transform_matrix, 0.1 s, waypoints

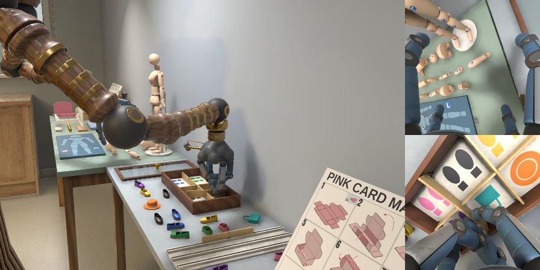R 707 -124 39, -2 0 -100, 100 8 -2, 0, tips 0 34 114, 9 1 177, 0 -8 140, -9 0 177. L 447 467 180, 52 35 -78, 45 -89 -10, 195, tips 0 110 179, 110 0 179, 0 -110 179, -110 0 179. Base. Camera 279 -1301 500, 30 93 -21, 95 -31 0
right matrix: -0.079 0.997 -0.019 0.707 0.997 0.079 0.000 -0.124 0.002 -0.019 -1.000 0.039; gripper: 0.000; thumb: 0.000 0.034 0.114; index: 0.009 0.001 0.177; middle: 0.000 -0.008 0.140; ring: -0.009 0.000 0.177
left matrix: 0.727 0.451 0.518 0.447 0.300 -0.887 0.351 0.467 0.617 -0.100 -0.781 0.180; gripper: 0.195; thumb: 0.000 0.110 0.179; index: 0.110 0.000 0.179; middle: 0.000 -0.110 0.179; ring: -0.110 0.000 0.179
base: 0.000 0.000 0.000

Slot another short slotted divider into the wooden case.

right matrix: -0.079 0.997 -0.007 0.706 0.997 0.079 -0.004 -0.125 -0.004 -0.007 -1.000 0.033; thumb: 0.000 0.034 0.121; index: -0.006 0.000 0.168; middle: 0.000 -0.015 0.128; ring: 0.006 0.000 0.168
left matrix: 0.727 0.451 0.517 0.447 0.300 -0.887 0.352 0.466 0.617 -0.101 -0.780 0.181
